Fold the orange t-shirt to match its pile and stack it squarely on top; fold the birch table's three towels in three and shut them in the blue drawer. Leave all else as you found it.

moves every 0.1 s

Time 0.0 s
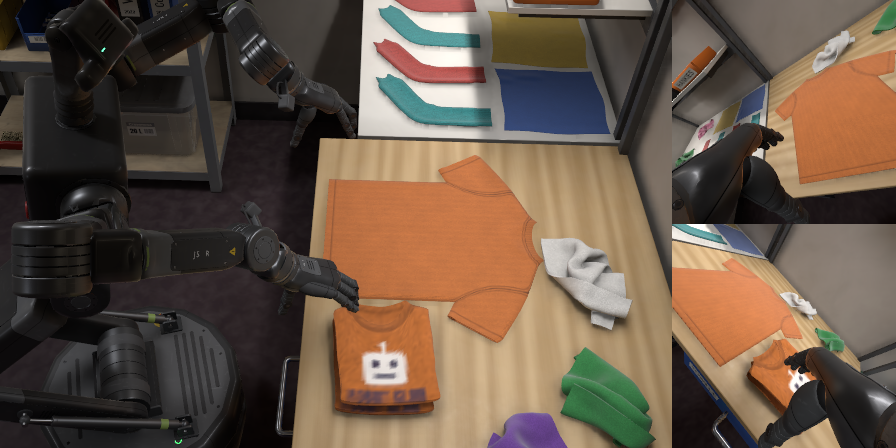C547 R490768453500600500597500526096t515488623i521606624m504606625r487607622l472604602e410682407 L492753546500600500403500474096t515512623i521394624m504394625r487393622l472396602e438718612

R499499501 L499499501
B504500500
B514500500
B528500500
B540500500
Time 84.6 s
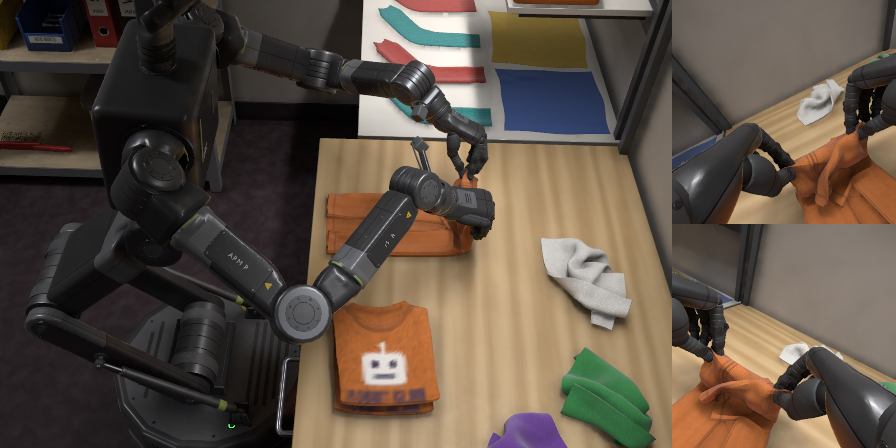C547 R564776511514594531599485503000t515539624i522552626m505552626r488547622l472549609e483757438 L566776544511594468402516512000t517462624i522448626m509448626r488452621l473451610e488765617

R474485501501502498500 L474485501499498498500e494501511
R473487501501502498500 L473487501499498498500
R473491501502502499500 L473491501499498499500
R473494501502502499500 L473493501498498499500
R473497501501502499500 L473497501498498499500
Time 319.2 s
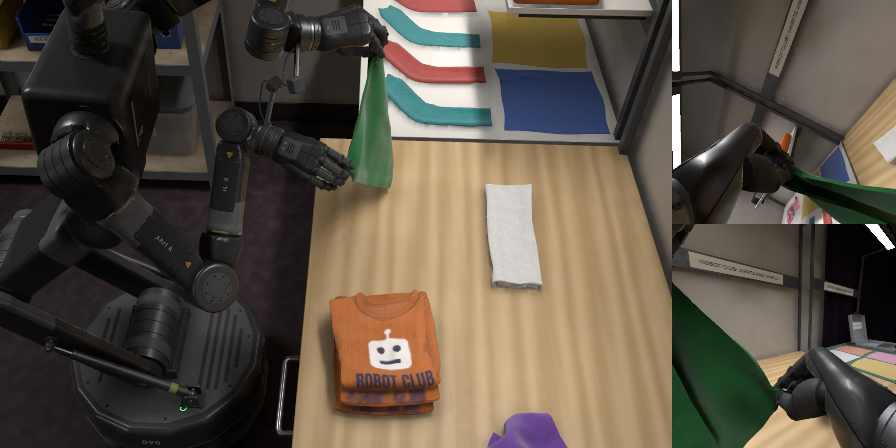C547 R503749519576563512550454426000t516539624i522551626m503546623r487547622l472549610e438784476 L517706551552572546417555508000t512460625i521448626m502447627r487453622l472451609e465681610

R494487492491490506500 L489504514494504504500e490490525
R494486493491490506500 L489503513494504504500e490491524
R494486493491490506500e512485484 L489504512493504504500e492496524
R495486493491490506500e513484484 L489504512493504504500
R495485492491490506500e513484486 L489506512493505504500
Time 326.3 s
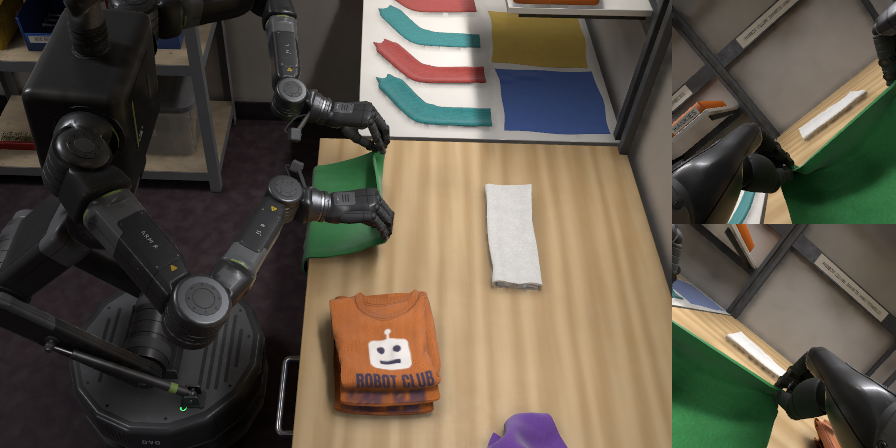C547 R523779510559581504581441505000t517540624i522552626m503545623r487547622l472549610e442748434 L523779566558581492420558512000t513460625i521448626m502447627r487453622l472451609e460732647

R521517498500500495500e502511509 L520517499499500494500e502514492
R521517499500500495500e503511510 L520517500499500495500e502514491
R519516499501500495500e503512510 L518516500499500496500e503513492
R517514499501500496500e503511509 L516513500499500496500e503511492
R514510499500500496500e502508508 L512510500499500496500
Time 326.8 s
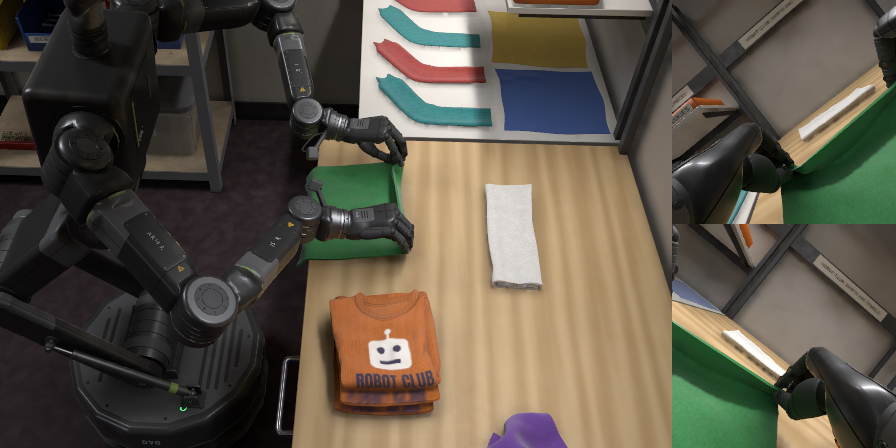C547 R534788509565576504576435505000t517540624i522553626m503545623r487547622l472549610e444754438 L533788565564576491425565512000t513460625i521448626m502447627r487453622l472451609e461738643

R510507499 L509507500
hold
L501501500
hold
hold
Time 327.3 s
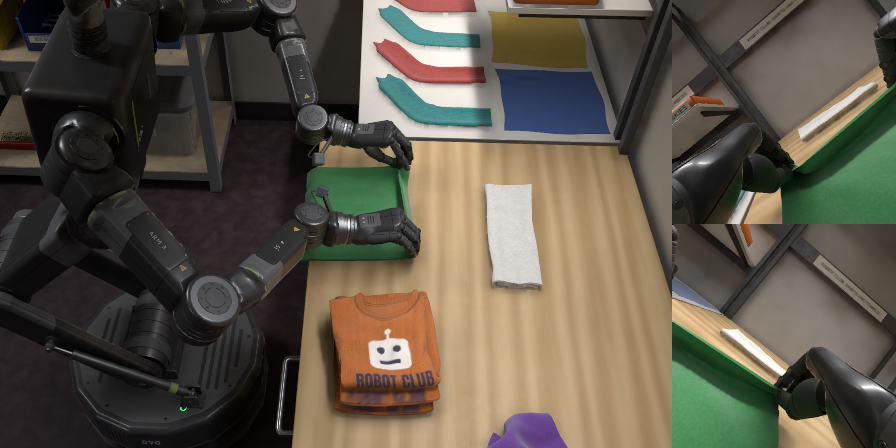C547 R537790509567575504574433505000t517540624i522553626m503545623r487547622l472549610e444755440 L536790565565575490426566511000t513460625i521448626m502447627r487453622l472451609e461740642

R500499500 L499498500500500499500
hold
hold
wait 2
L502498501
R499498501501500499500 L505498501
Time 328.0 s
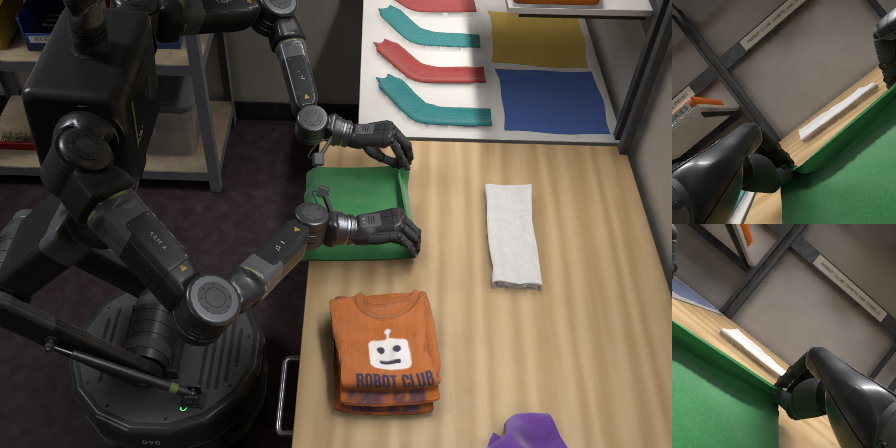C547 R537790509567575504574433505000t517540624i522553626m503545623r487547622l472549610e444755440 L536790565566574490426567511000t513460625i521448626m502447627r487453622l472451609e461740642

L507498500
R499498501 L507498500
L504498500499499500500
hold
L499499500
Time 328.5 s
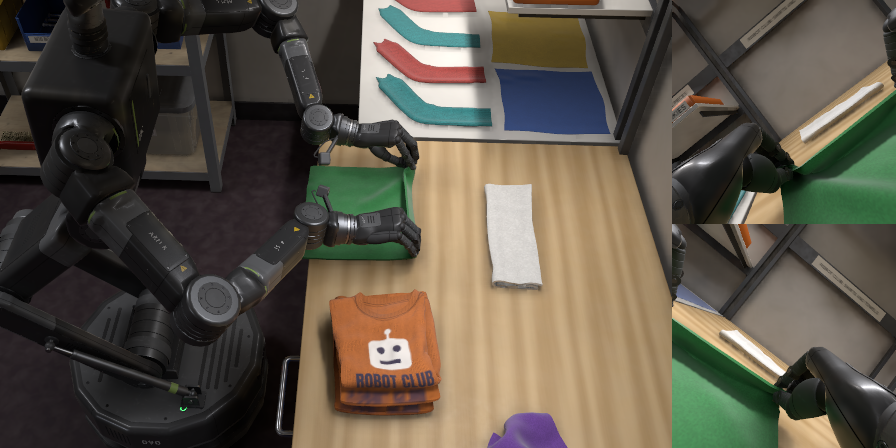C547 R537790509567574504574433505000t517540624i522553626m503545623r487547622l472549610e444756440 L539790565566575490426567510000t513460625i521448626m502447627r487453622l472451609e462740641

hold
hold
R497496500500500501500 L497496500
R495493500 L494493500501500501500
R491489500500500502500 L491489500501500502500
R488488500500500504500 L489488501501500503500
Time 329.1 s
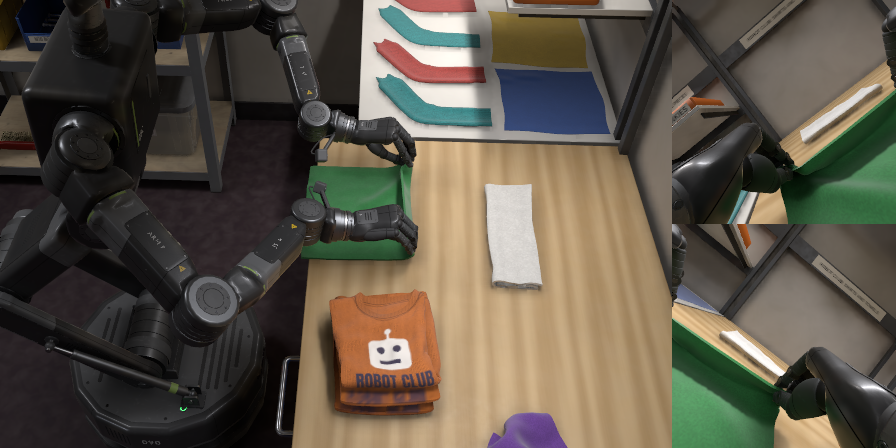C547 R535787509565576504575434504000t517540624i522553626m503545623r487547622l472549610e444755439 L536787565565576491425565511000t513460625i521448626m502447627r487453622l472451609e462739642

R485488501500500505500 L486489501501501504500
R483491502499500505500 L484491501501501505500e499489506
R482496501499500505500 L482495501501500505500e499491505
R481499501499500505500 L481499501501500505500e498494506
R480500501500500505500 L480501501500500505500e498497504
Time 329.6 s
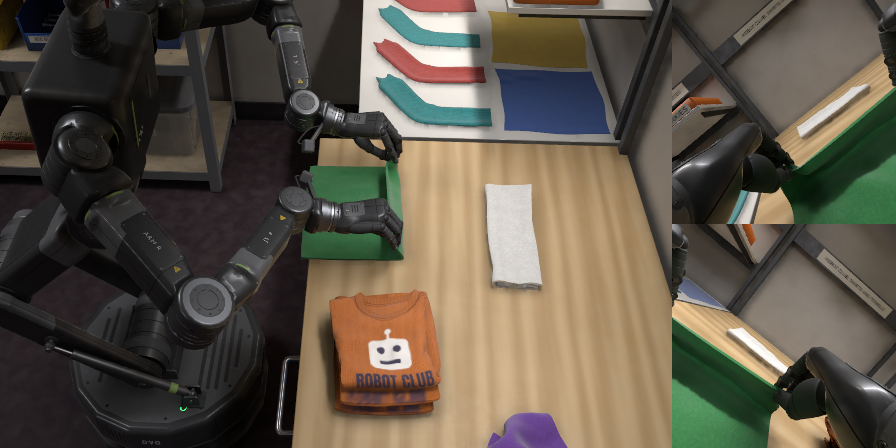C547 R526785510558581504581441505000t517540624i522552626m503545623r487547622l472549610e443752436 L528785565558581491420559513000t513460625i521448626m502447627r487453622l472451609e461735645

R479501502500500505500 L480501501500500505500
R481502501500500505500 L480502501501500505500
R482504501499500505500e498497497 L481504501501500504500
R483506501499500505500e498498497 L482507501501500504500
R483508501500500504500e498500498 L483509501501500504500
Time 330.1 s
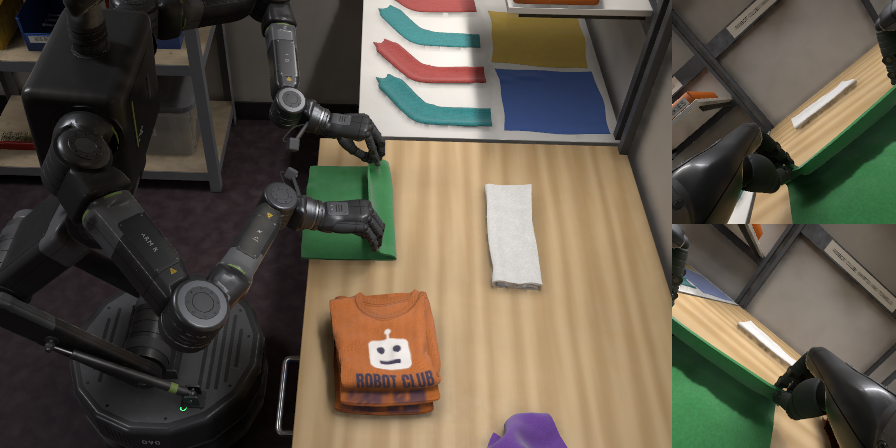C547 R517788510552586503585448505000t517540624i522552626m503545623r487547622l472549610e441751434 L518788566552585493416552513000t513460625i521448626m502447627r487453622l472451609e459734647

R484511501500500504500 L485510501501500504500
R487510501500500504500 L487510500500500504500
R490508501 L490509500500500503500
R492506501500500502500 L493506501500500503500
R495504500 L496503501
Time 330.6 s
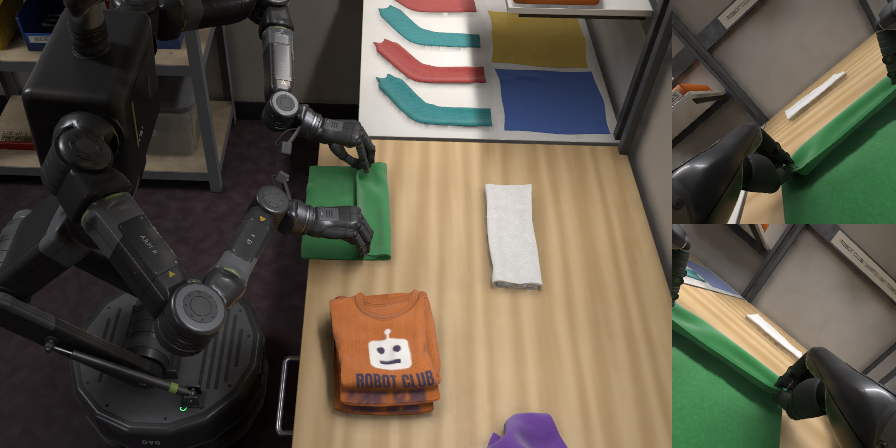C547 R511792511547588503588453505000t517540624i522552626m503545623r487547622l472549610e439752433 L513793566547588493413547513000t513460625i521448626m502447627r487453622l472451609e458737647

L498500500
hold
L499499500
hold
L500500500
R500502501499500500500 L500503500
R501504501 L502504500
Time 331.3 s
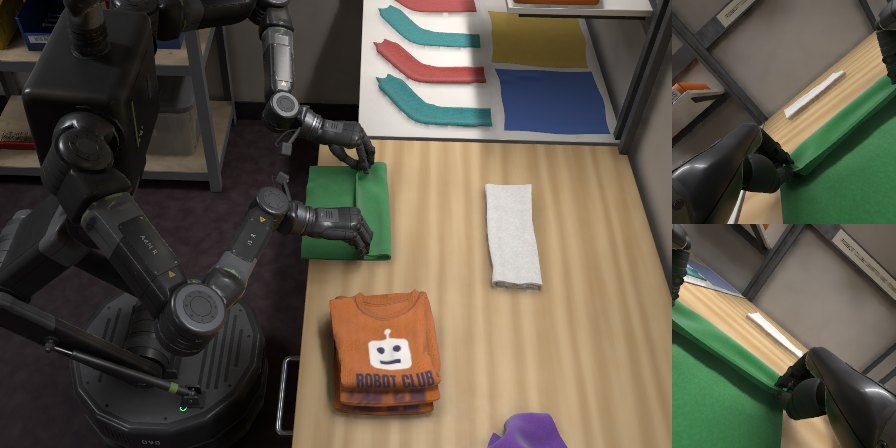C547 R511793511547588503588453505000t517540624i522552626m503545623r487547622l472549610e439753433 L513793566546588493413547513000t513460625i521448626m502447627r487453622l472451609e458737647

R502505500 L506504500500499500500e503500496
R502503499 L508502500e503498495
R503501499 L507501499
R502500500 L505500500
hold
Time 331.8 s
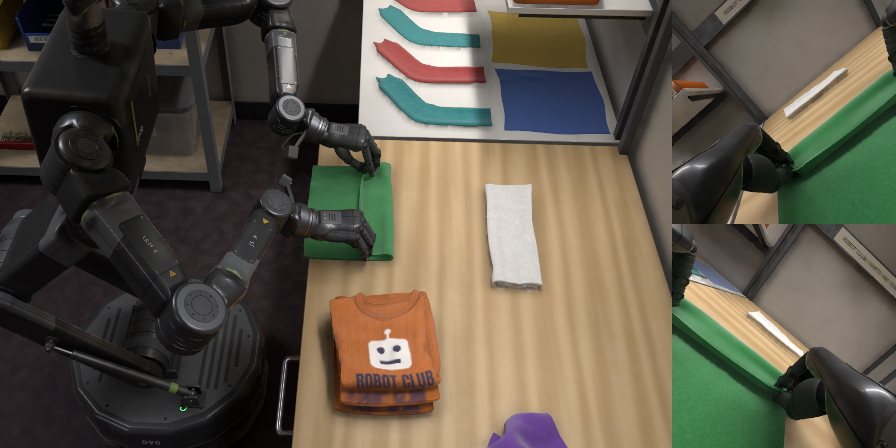C547 R513795511547588503588453505000t517540624i522552626m503545623r487547622l472549610e440753434 L517795566546588493413547513000t513460625i521448626m502447627r487453622l472451609e459737646

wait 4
L500499501
hold
hold
hold
R500497500t504538478i496474487m502495497r500502500l500501500 L499498500t508458476i497526487m503514492r500498500l500499500
R500496500t501519491i498490495m501505500r500509501l499507500 L499496500t505478489i499508496m502503495r500492500l499493501
R499494500t498495499i499509500m500514501r499516501l499518501 L500494500t503504498i499492499m500489499r499483500l500483500
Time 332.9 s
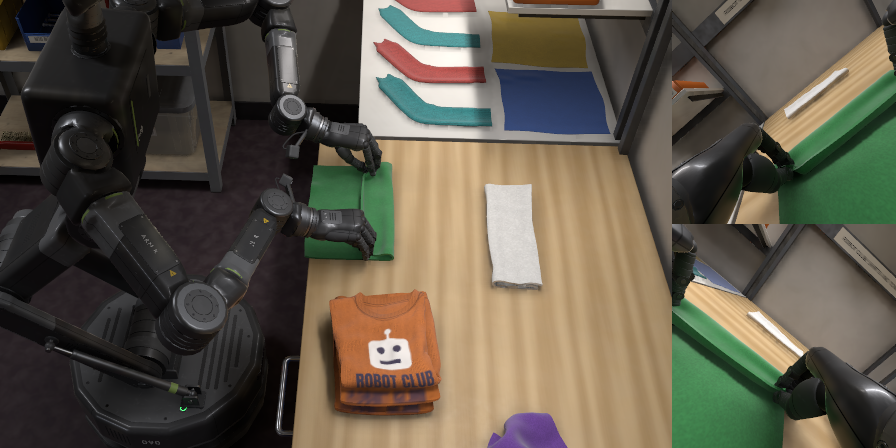C547 R513794511547588502588453505000t517540624i522553627m504547623r487550622l472551610e440753434 L517795566546588493413547513000t513460625i522447626m507445627r487450622l472449610e459737646

R499494500t498486500i499513499m500517501r500520501l500519500 L499494500t502514500i499486499m498487499r500486500l500480500
Rt498482501i499515499m500519502r500512499l501512499 Lt503516500i499485498m498489499r501491499l501487499
Ri499509499m501513502r501506499l502505499 Lt501514501i500490499m499494499r501493500
Rt499496501i500503500m500505501 Lt500504500i500497500m499499499
Ri500499500 Li500501501m500501500
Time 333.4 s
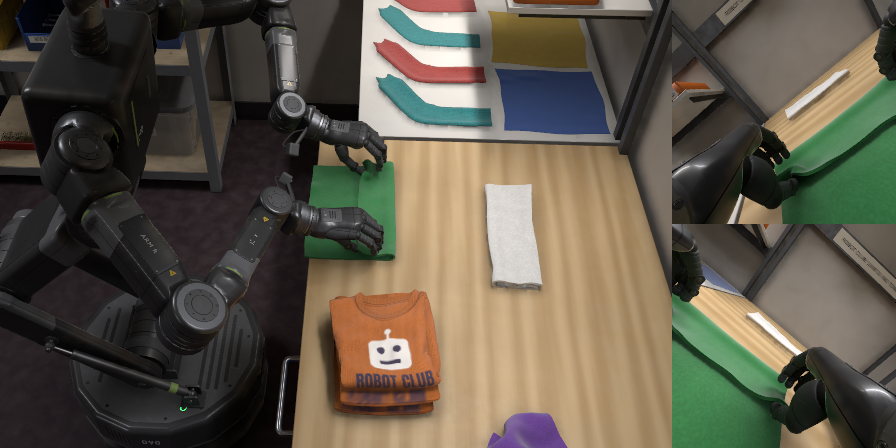C547 R513793511547588502588453505029t515525624i521569625m504568625r487567622l472569609e440752434 L517793566546588493413547513029t515476624i521431624m504432625r488434622l472430609e459736646

Lt500498500r500499500
Rt500501500i500499500m500499500
hold
R499500500 L499500500
R498501500 L499501500
R497501500 L498501500
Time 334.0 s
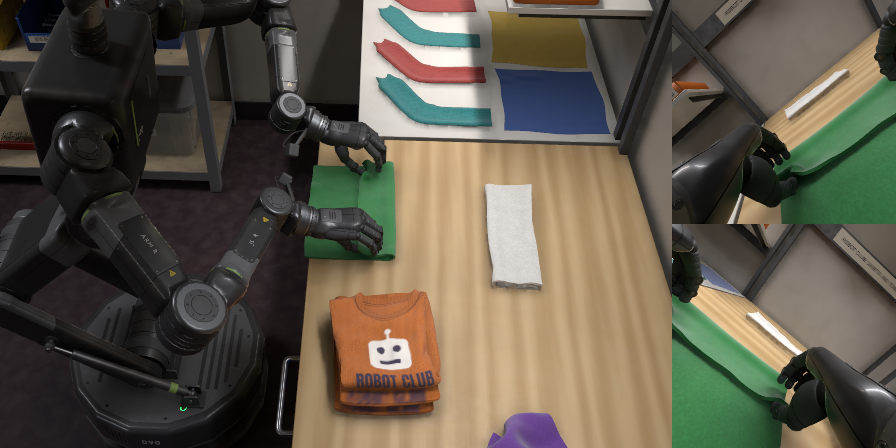C547 R513794511547588502588453505027t515526624i521567625m504567625r488568622l473570609e440753434 L517794566546588493413547513026t515474624i521433625m504433625r488432622l472430609e459736646

R497500500 L497500501
R497500501 L495499501
R496500501 L495499501
R495499501 L494499500
R495499500t501500500 L493499500
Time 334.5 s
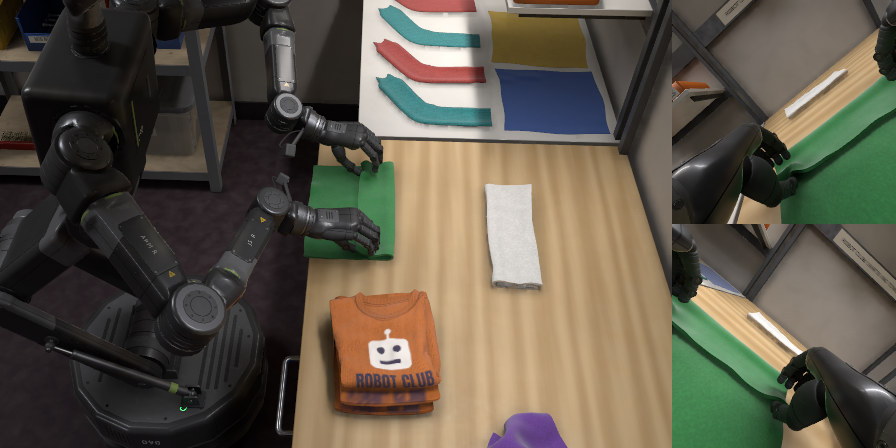C547 R511794511547588503588453505026t515527624i521567625m504567625r488568622l473570609e439753434 L515794566546588493413547513026t515474624i521433625m504433625r488432622l472430609e459737647

R496499500 L494499500
hold
hold
Rt500499500
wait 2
R499501500 L499500500
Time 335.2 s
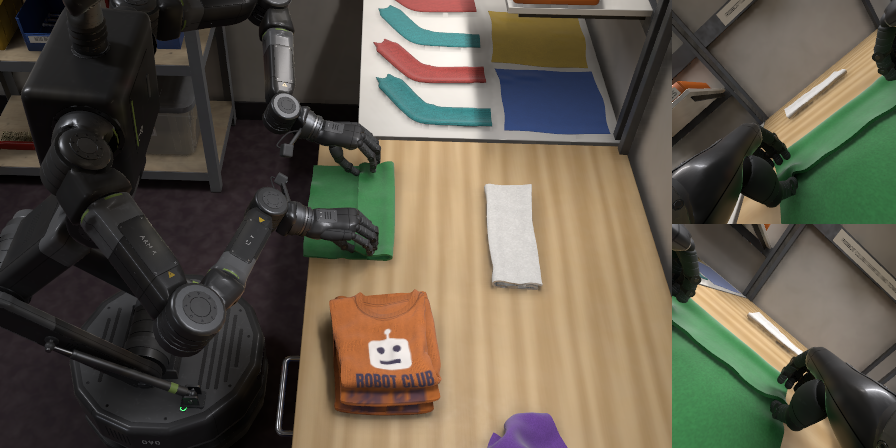C547 R511794511547588502588453505026t515527624i521567625m504567625r488568622l473570609e439753433 L514794566546588493413547513026t515474624i521433625m504433625r488432622l472430609e458737647

R498502500t500499501 L498502500
hold
R498500500 L498501500
R497500500t500497501 L496501500
R496501500 L494501500
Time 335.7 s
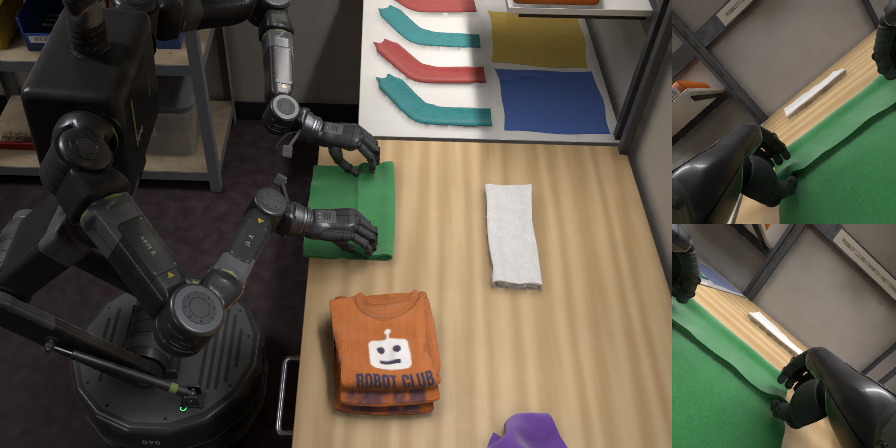C547 R510794511547588503588453505024t515529624i521567625m504567625r488568622l473570609e439753433 L513795566546588493413547513024t515472624i521433625m504433625r488432622l472430609e458738647

R495501500t500496500 L492501501t500502501
R495500500t499494500 L492501501
Lt500504501
Rt499493501 Lt499505501
L499500500t499506501
Lt499507501
Rt500494501 Lt499508501
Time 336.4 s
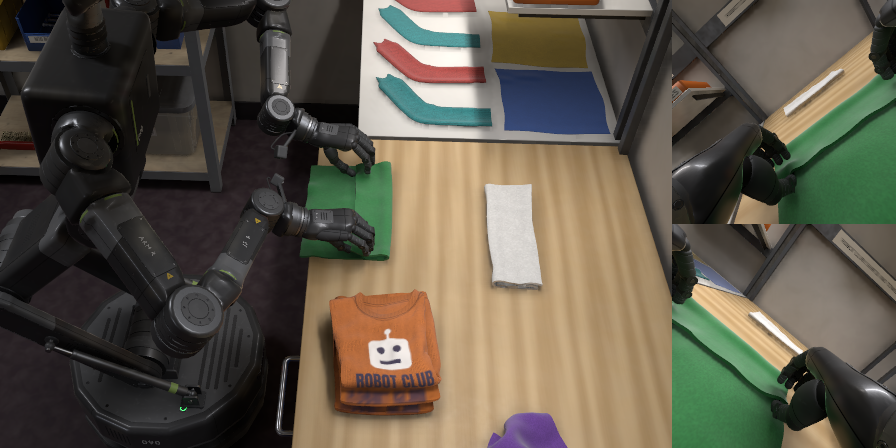C547 R509794511547588503588453505025t515527624i521567625m504567625r488568622l473570609e438754433 L511795566546588493413547513023t515471624i521433625m504433625r488432622l472430609e458739647

L498500500
R499500500t500493501 L495500501t500509502
L495500501
Lt500509502
L498501500
hold
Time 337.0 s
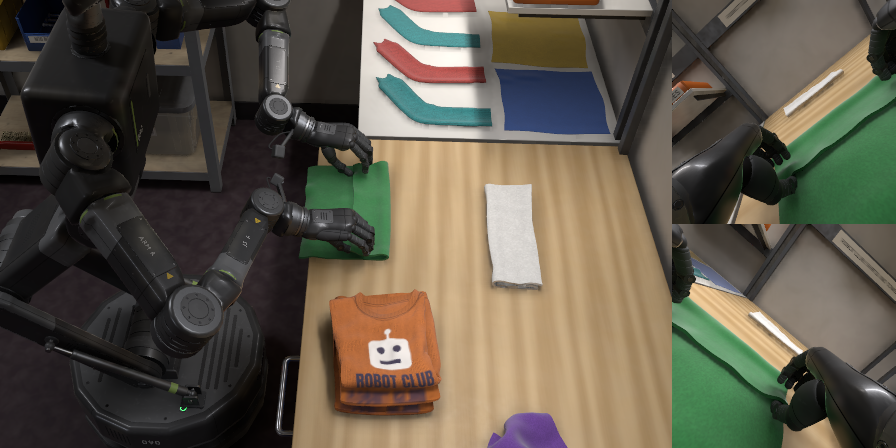C547 R509794511547588503588453505026t515527624i521567625m504567625r488568622l473570609e438754433 L509795566547588493413547513025t515473625i521433625m504433625r488432622l472430609e457739648

hold
R499498500500500503500t500491501i500502500m500503500r500503500l500503500 L499498501501500502500t500511500i500498500m500498500r500498500l500498500
R498495500500500505500t500490501 L499495500501500505500t501512500m500497500l500497500
R497493500500500508500i500502500m500502500r500502500 L498493500501501508500t501512500r500498500
R494493501499500511500t500494501 L495492500502501511500
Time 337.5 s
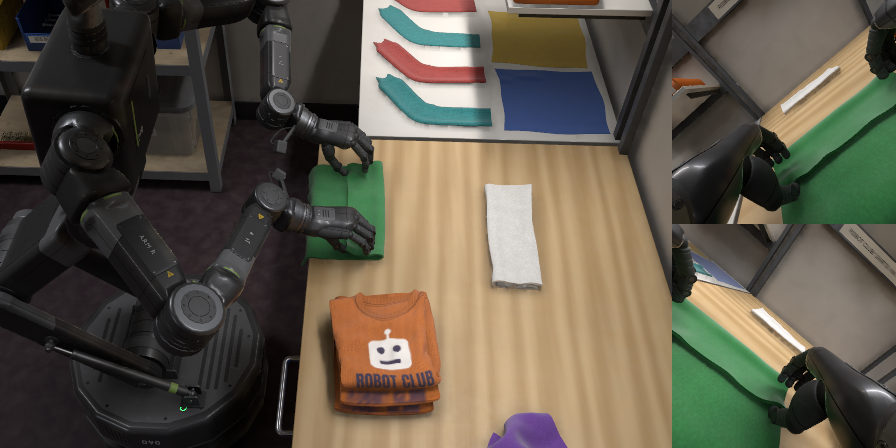C547 R508793511541591503591459505035t515520625i521569626m504570625r488571622l473572609e439752433 L509794566541591494410541513036t515482625i521431625m504430625r488430622l472428609e458737648

R489494501499500514500t500497501 L491493501502500513500t500503500
R484497502499499514500t500503500 L486496500502500514500t500496500e504485500
R479497501499500509500t500507499 L481498501502500510500t500492500e502490501
R475497501 L477497501501500503500e499497503
R473495501500500497500 L475495502500500496500e496503504
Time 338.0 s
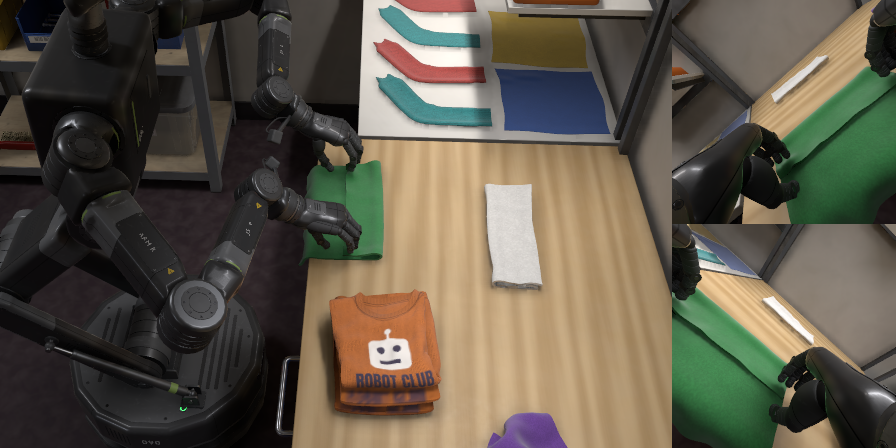C547 R498792511525597501597475506032t515523625i521570626m504570625r488571622l473572609e441749432 L500792567525597497404525515032t516478625i521431625m504430625r488430622l472427609e459731649

R473495501501499492500 L475495502499500492500t499498500
R475496501501499488500 L477496501498501488500
R477497501501499486500e486510494 L478497501497501486500
R479497500501499485500e486510494 L479497502497501485500
R480497500501499484500 L480497502497501485500
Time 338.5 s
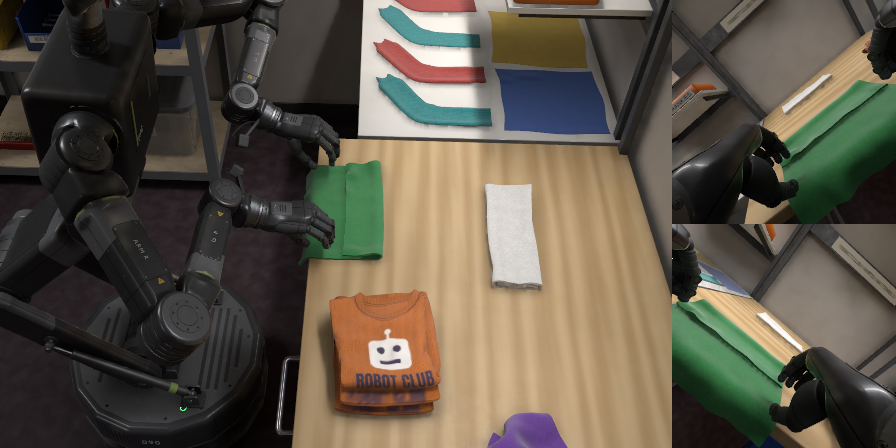C547 R488790511543590503590456507032t515523625i521570626m504570625r488571622l473572609e434753429 L490790567543590493411544515031t515477625i521431625m504430625r488430622l472427609e455738651

R481498500501499484500 L481498502497501484500
R482499499501499484500 L482499502498501484500e495518499
R483500499501499485500 L483500502498501484500
R484500500501498485500 L485500502497501485500e490521500
R486501501502498484500 L486502502497501485500e484526504
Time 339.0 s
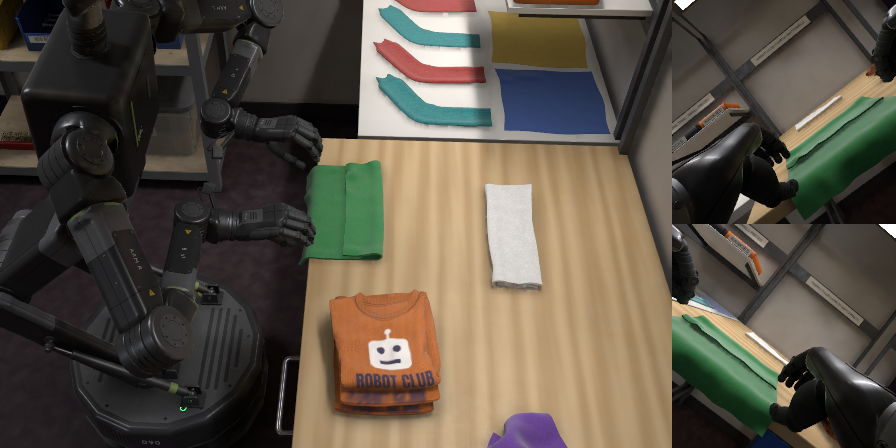C547 R480789511568573506573432507032t515523625i521570626m504570625r488571622l473572609e425760427 L482789568568573488428569513031t515477625i521431625m504430625r488430622l472427609e452748651

R487503501502499484500 L487503503497501484500e480528505
R487506500502499484500 L487506503497502484500e479527504
R488509500502499484500 L488509503497502484500e478526504
R489512500501498485500 L489511502497501485500e478525502
R490513501501498485500 L490513502497501485500e478524500
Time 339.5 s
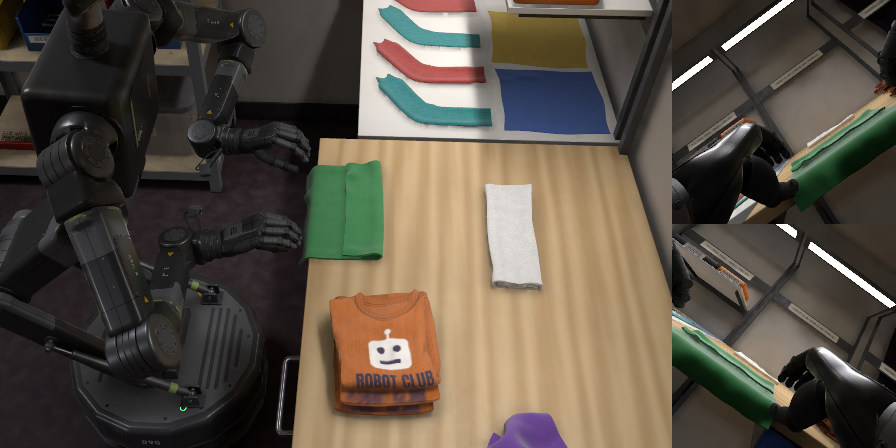C547 R474792511585552510551414506032t515523625i521570626m504570625r488571622l473572609e419766428 L476792569584551483450586511031t515477625i521431625m504430625r488430622l472427609e441761653

R491513501502499485500 L491514502497501486500e481521499
R492513500502499487500 L493514502497502487500e486517497
R495511500501499490500 L495511502497501490500e491513496
R497509500500499493500 L497508502498501493500e492510497
L498504501499500496500
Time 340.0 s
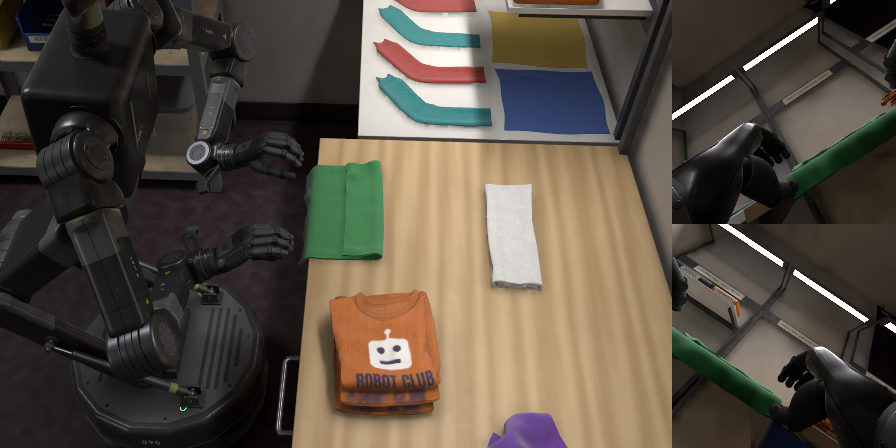C547 R471797511593535513534406505032t515523625i521570626m504570625r488571622l473572609e418771432 L474798570592535480466594508031t515477625i521431625m504430625r488430622l472427609e434769651

R500501500500500499500
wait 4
R501500500 L501500499
hold
hold
hold
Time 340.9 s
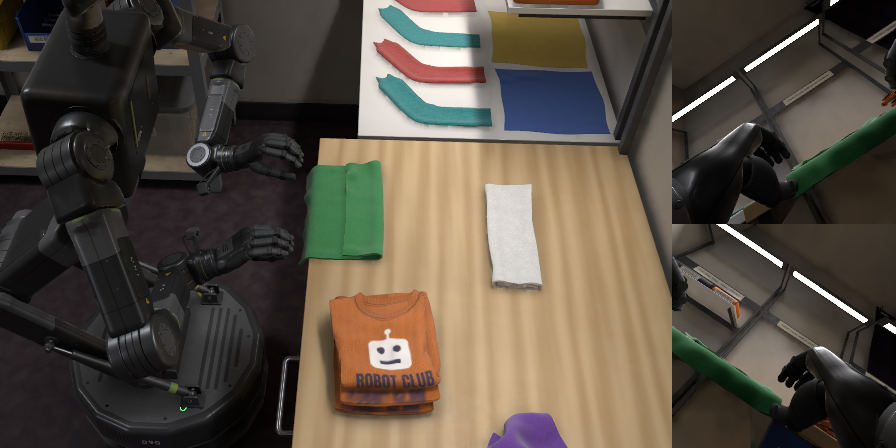C547 R471797511593535512534406505032t515523625i521570626m504570625r488571622l473572609e418771432 L474798570592534480467594508031t515477625i521431625m504430625r488430622l472427609e434770651

R501503500501500498500t500495500i500506500m500506500r500505500l500505500 L501503501500500498500t500505500i500495500m500495500r500495500l500495500
R502507500501500495500t500493500i500507500m500507500r500507500l500507500 L502507501499500495500t500507500i500492500m500493500r500492500l500493500
R504511499501500492500i500506500m500506500 L504511501498500493500e495510494
R506512499502500490500 L506513500498500491500r500497500e491513493
R508512499502500490500r500501500 L509512500498500491500e494512491
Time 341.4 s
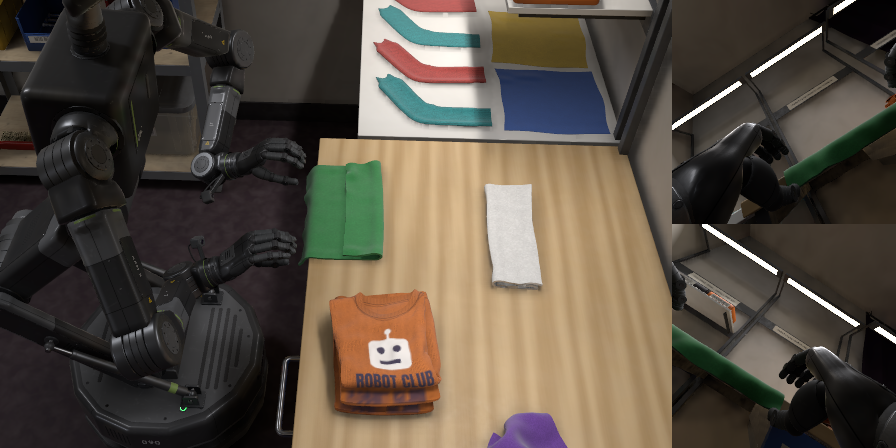C547 R473801511596525513525403503045t515517625i521577626m504577625r488577622l473579609e418774435 L475801570595525479476597506045t515483625i521423625m504423625r488422622l472421609e432774649

R511509500501500492500 L511510500498500492500
R515506500500500495500 L514506499
R518503501 L515504499
R517501500 L516501498500500500500
R515499500 L514499499
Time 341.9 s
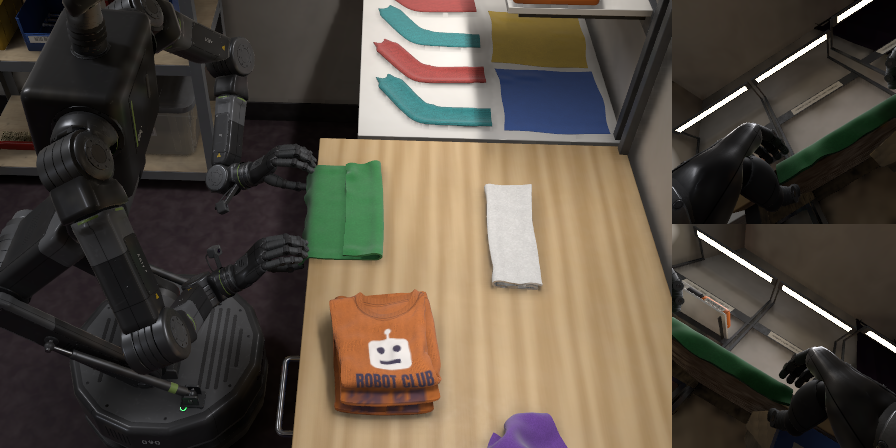C547 R480804511598517513516401502046t515516625i521577626m504577625r488578622l473579609e421776439 L482804570596518479483598504045t515483625i521423625m504423625r488422622l472421609e433776645

R511498500e507498502 L511498499
R508498501e507498502 L508498499
R504499501
L502499500
hold
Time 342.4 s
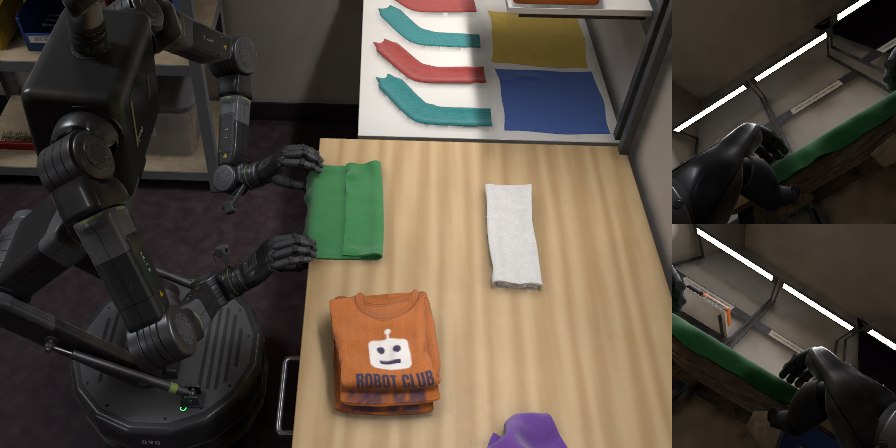C547 R484803511598517513517401502046t515516625i521577626m504577625r488578622l473579609e423776440 L486804569596518479483598504045t515483625i521423625m504423625r488422622l472421609e435775645

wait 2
R499499499500501500500t500506500i500495500m500495500r500495500l500496500 L499499500t500493500i500505500m500505500r500505500l500505500
L498498501
R498499499i500494500m500495500r500495500l500496500 L497498501t500493500i500505500m500505500r500505500l500505500
R498498500t500505500i500494500m500495500r500495500l500496500 L497497500t500495500i500505500m500505500r500506500l500505500
R497497500500500501500t500504500i500494500m500495500r500495500l500496500 L497496500t500495500i500505500m500505500r500506500l501505500
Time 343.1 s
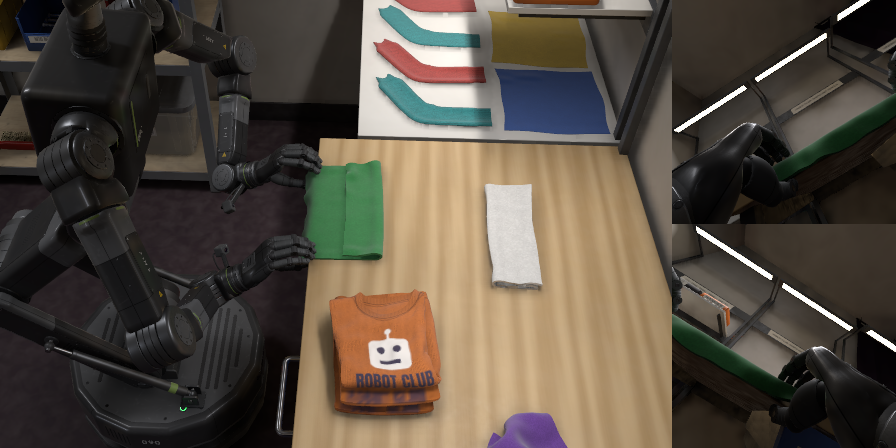C547 R483803511598517512517401502033t515522625i521570626m504571625r488571622l473574609e423776440 L485803569596518479483598504031t515475625i521429626m504429625r488429622l472427609e434775645

R497496500t500504500i500494500m500495500r500495500l500495500 L497495500t500495500i500505500m500505500r500506500l501505500
R496495500t500505500i500493500m500494500r500495500l500495500 L497496500t500495500i500506500m500505500r500506500l500505500
R496496500t500505500i500493500m500494500r500495500l500495500 L496496500t500495500i500506500m500505500r500506500l500505500
R496496500t500505500i500493500m500494500r500495500l500495500 L496496500t500495500i500506500m500505500r500506500l500505500
R496497500t500505500i500493500m500494500r500495500l500495500 L496496501t500495500i500506500m500505500r500506500l500505500
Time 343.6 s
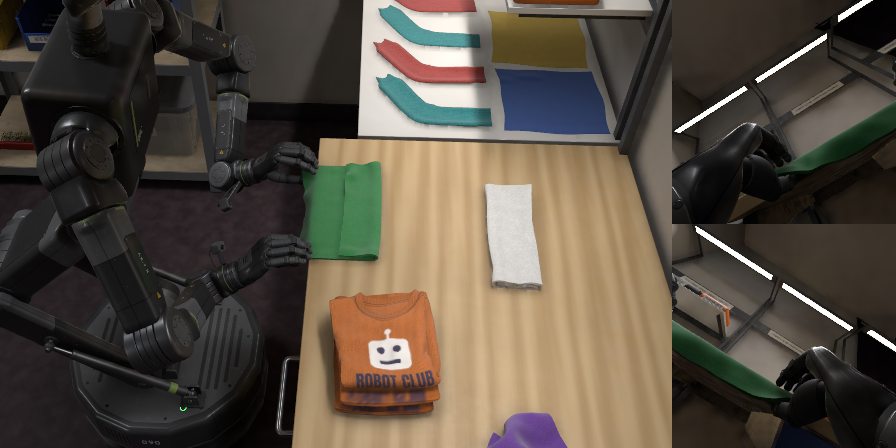C547 R481801511598518512518402502017t515530625i521561626m504562626r488563622l473567609e422775438 L483801569596518479483598504015t515468625i521438626m504437625r488438622l472435609e434775646

R495497500t500505500i500492500m500494500r500495500l500495500 L496497501t500494500i500506500m500505500r500506500l500505500
R495498500t500505499i500492499m500494499r500495500l500495500 L495498501t500494500i500506500m500505500r500506500l500505500
R496498500t500505500i500491499m500494500r500495500l500495500 L496499500t500494500i500506500m500505500r500506500l500505500
R497499501t500505500i500493499m500494500r500495500l500495500 L496499500t500494500i500506500m500505500r500506500l500505500
R497499501i500494499m500494500r500495500l500495500 L497499500t500492499i500507499m500506500r500506499l500505500
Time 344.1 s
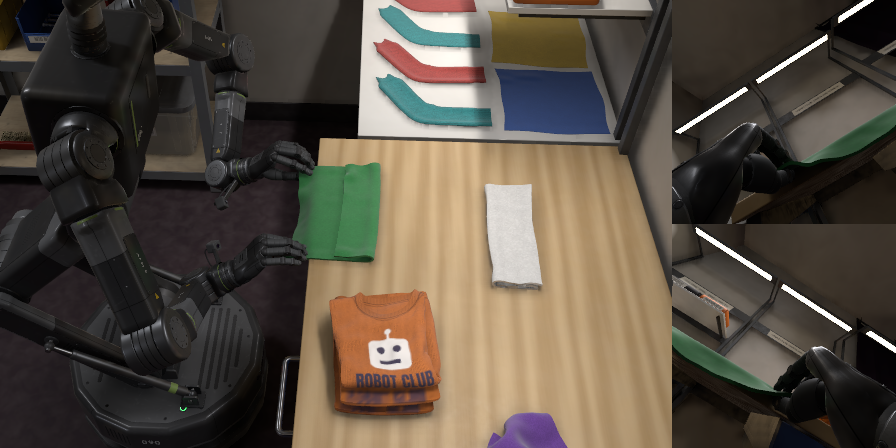C547 R479800511598518512518402502003t515535625i521552626m504555626r488556622l472559609e421775438 L481801570596518479483598504003t515462625i521445626m504443626r487447622l472442609e433775647

R497499500t500507499m500493499r500495500l500494500 L497499500i500508498m500506500r500505499l500505500
Rt500505499i499497499m500498499r500493500l500493500 Lt500496499m501508499l500505500
R499499500t502521492i498488495m501494496l500494500 L499499500t500494498i500505498m501507498l500505500
Rt504537482i497478490m501490494 Lt502476491i499513495m501508495
Rt507546472i496472485m501486492 Lt504459481i497521491m501512493
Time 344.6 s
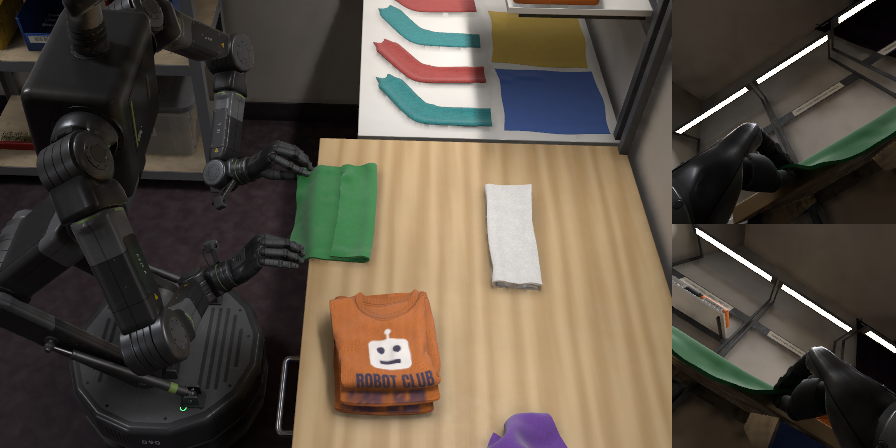C547 R478800511598518512518402502000t515537625i521551626m504551626r488547622l472550610e421775438 L480800570596518479483598504001t515464626i522449626m504447627r487453621l472451609e433775647

R500499500 Lt507448470i496527486m501515491
hold
Lt506449470
hold
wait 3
R500497500500500502500 L500497500500500502500
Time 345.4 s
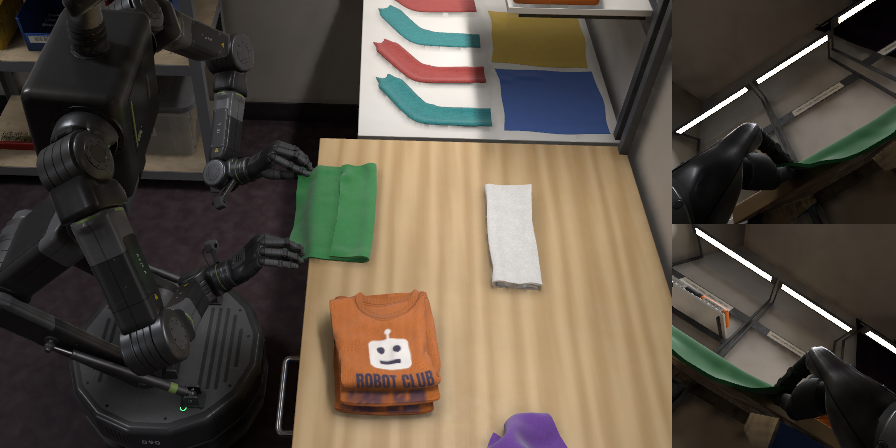C547 R478800511598518512518402502000t516538625i522550626m506551626r488547622l472549609e421775438 L480800570596518479483598504000t516461626i522449626m506446627r487453621l472451609e433775647

R500494500501500505500 L500494500500500505500
R501491500501500508500 L501490500500500508500e503490508
R501489500501499511500 L502488500500500511500
R502488499500500514500 L504487500501500514500
R503487499500500515500 L505486500500500515500
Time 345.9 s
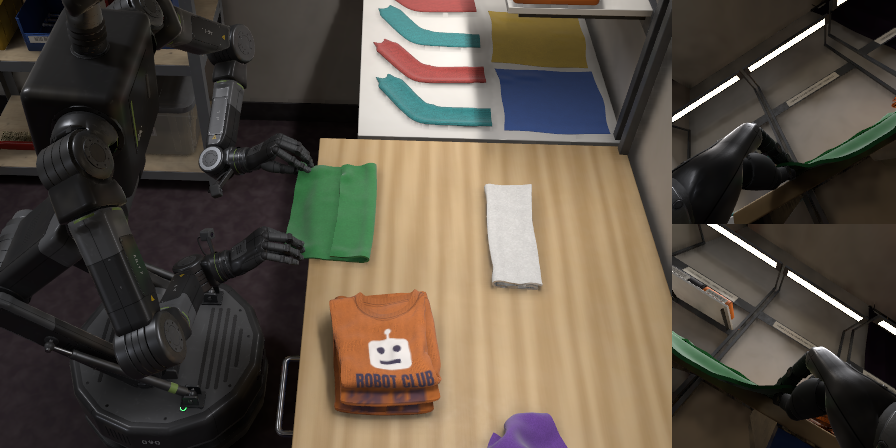C547 R479797511594533513533406501000t516538625i522550626m506551626r488547622l472549609e420771433 L481797569592533479468595504000t516461626i522449626m506446627r487453621l472451609e433770651

R504486499501500515500 L505486500500500515500
R505486499501500515500e504484489 L506486500501500515500
R506486499501500516500 L508486500501500516500
R507487500501500516500 L509487500501500516500
R508487499501500516500 L509487499500500516500e509484506
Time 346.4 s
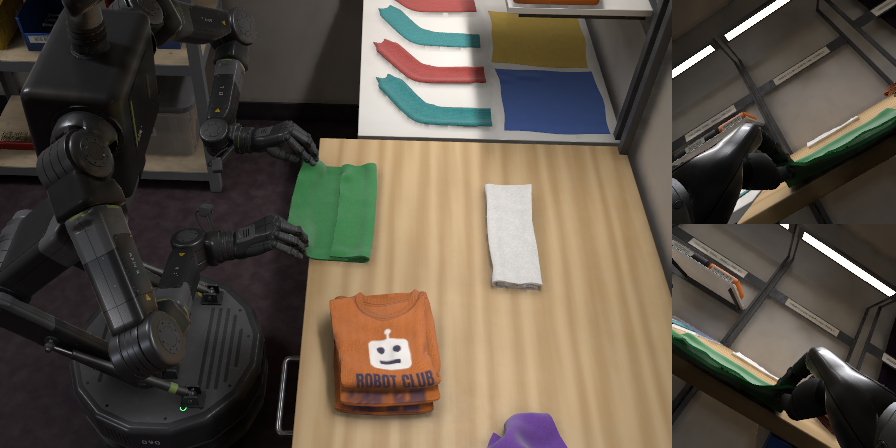C547 R481791511581556514557418500000t516538625i522550626m506551626r488547622l472549609e421763428 L484791569580556480443582505000t516460626i522448626m506445627r487453621l472451609e435763657

R509488499500500515500 L510488499501500515500e510483505
R510489499500500515500 L510489499501500515500e510483504
R510490499501500516500 L511490499501500516500e510483503
R510490499501500516500 L511491499500500516500e511483502
R511490499501500516500 L512491499500500516500
